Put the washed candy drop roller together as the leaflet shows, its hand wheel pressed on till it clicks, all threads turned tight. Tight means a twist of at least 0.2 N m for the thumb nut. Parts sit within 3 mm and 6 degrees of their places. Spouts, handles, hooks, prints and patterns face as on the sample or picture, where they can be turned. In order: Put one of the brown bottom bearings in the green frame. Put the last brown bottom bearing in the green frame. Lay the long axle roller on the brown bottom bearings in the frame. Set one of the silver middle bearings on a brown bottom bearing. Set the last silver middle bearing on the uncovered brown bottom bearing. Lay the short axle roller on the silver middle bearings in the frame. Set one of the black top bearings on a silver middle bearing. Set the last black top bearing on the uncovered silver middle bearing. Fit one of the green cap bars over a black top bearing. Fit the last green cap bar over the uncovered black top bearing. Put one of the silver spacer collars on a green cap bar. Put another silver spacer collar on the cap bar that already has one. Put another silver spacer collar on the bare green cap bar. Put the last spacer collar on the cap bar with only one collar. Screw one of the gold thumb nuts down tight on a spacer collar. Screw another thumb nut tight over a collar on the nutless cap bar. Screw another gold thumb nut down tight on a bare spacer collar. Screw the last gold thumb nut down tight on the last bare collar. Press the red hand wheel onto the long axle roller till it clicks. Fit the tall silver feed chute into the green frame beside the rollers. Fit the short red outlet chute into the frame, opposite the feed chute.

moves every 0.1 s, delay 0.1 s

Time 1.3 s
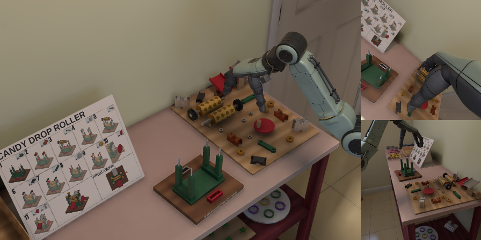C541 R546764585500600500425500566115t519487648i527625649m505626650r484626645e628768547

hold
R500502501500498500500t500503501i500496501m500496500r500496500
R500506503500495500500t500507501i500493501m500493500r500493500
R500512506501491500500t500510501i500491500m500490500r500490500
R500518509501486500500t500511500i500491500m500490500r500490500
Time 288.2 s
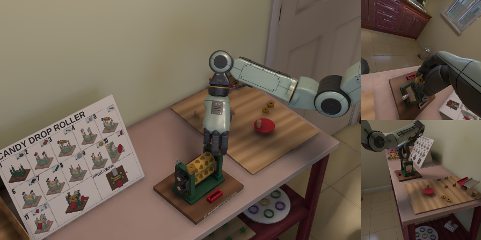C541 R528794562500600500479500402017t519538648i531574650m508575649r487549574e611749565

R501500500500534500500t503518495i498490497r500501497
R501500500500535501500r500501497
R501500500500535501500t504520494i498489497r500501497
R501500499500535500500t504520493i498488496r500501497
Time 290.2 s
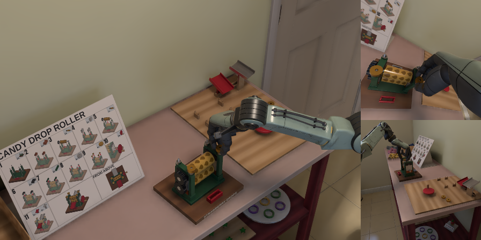C541 R528794561499600500471500596017t519539648i531575650m508575649r487551568e623758540

R500500500500517499500t500499500i500501500m499500500
R500499500500502499500m500501500
R500499500499488500500i500501500
R501500500499476500500t500499500m500501500
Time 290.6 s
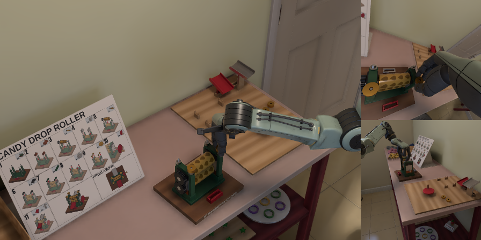C541 R528794561500600500487500599020t519537649i531577651m508576650r487551568e621757540

R501500500500468500500t500497500i500502500m500503500
R501500500500466500500t500496500i500503500m500503500
R500500500500465500500
R500500501500465501500t500499500r500499504
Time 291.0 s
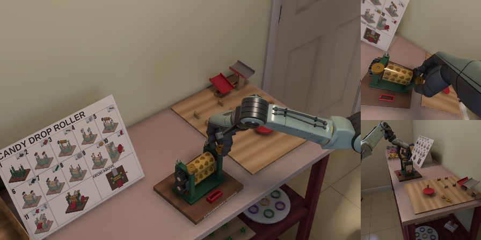C541 R528794561501600500437500578027t519533649i531580651m508580650r487551568e633762544

R501500501500465501500m500499500r500499506
R501500501499465501500i499499499r500499506
R500500501499466501500r500499506
R500500501500467500500r500499506
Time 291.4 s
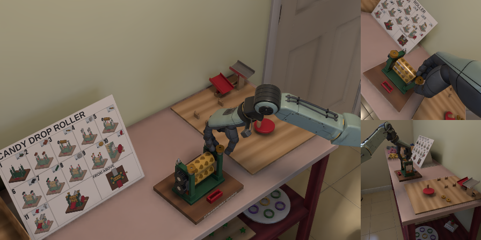C541 R529794561500600500408500540027t519533649i531579650m508579650r487550574e640764548

R500500501500468500500r500499505
R500500501499468500500
R500500501499467500500m501501500
R500500501499467500500
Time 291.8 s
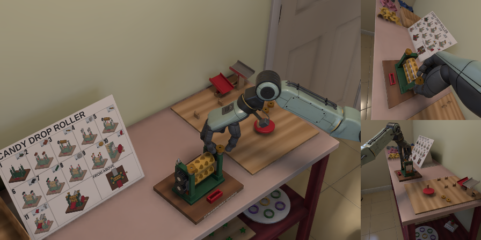C541 R529794561500600501400500491026t519533649i530579650m508579650r487549580e637763552

R499500501499466500500
R499500501499465500500
R499500501500465500500
R500500501500465499500
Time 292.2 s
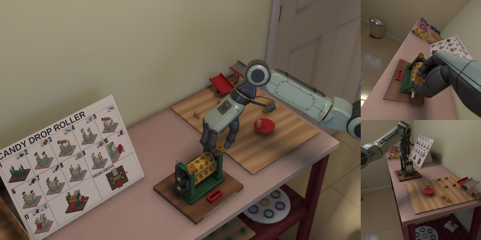C541 R528794562499600500419500441027t519533649i530579650m509580650r487549580e628759558

R500500501500465499500
R499500501500465499500
R499500500500465499500i500501500
R500499500499470499500t500504500i500497500m500496500
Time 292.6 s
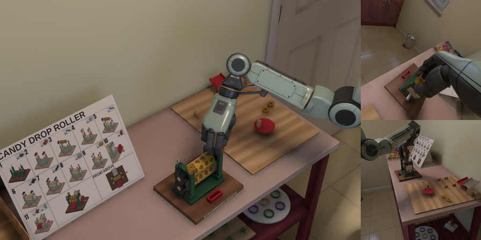C541 R528794562499600501461500408027t519533649i530579650m509580650r487549580e613750564

R500499500499478499500t500505500i500496500m500495500
R500499500500487500500t500505500m500495500
Rt500499500i500496500m499500500
Rt501509497i500496499m499496498r500500499
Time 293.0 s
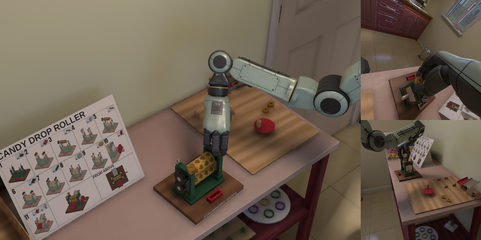C541 R528794562499600500490500401021t520536649i531576650m509576650r487549580e607746566

Rt502525492i499490497m499489495r500500497
Rt504538485i497484494m499483492r500500496
R500500500500504500500t505539483i497483493m499482492
R500500500500511499500i497482493m499482492r500500497
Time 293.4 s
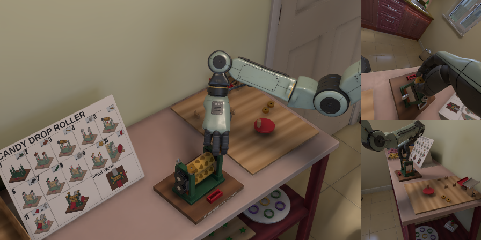C541 R528794562500600500489500401016t519539648i531575650m507574649r487549576e608746566

R501500500500520499500t505536485m500483493r500500497
R501500499501529500500t504533486i497482494m501485494r500500497
R501500499501534501500t504531488i497484495m501487495r500501497
R502500499500536501500t503528489i497486495m500489495r500501497
